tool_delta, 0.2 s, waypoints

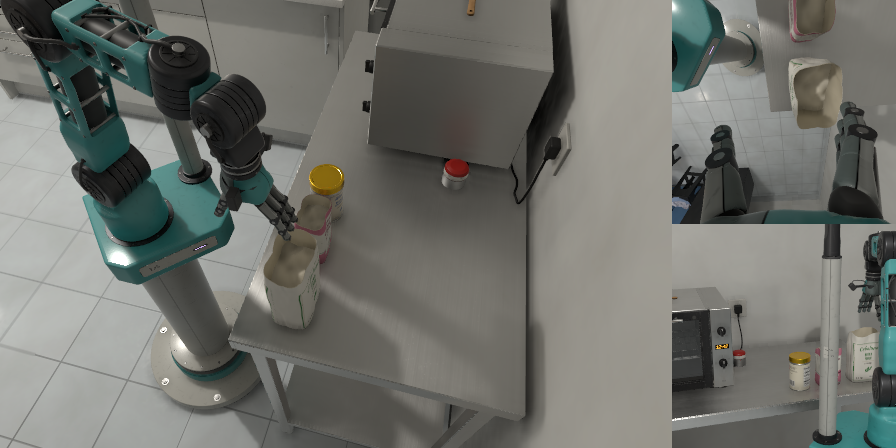R -135 611 461, 1 100 -1, 97 -1 -25, 106, tips 0 -65 122, 19 63 124, 0 63 123, -19 63 124. Camera 1795, 0 81 59, 100 -1 0

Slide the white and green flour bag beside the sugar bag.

done
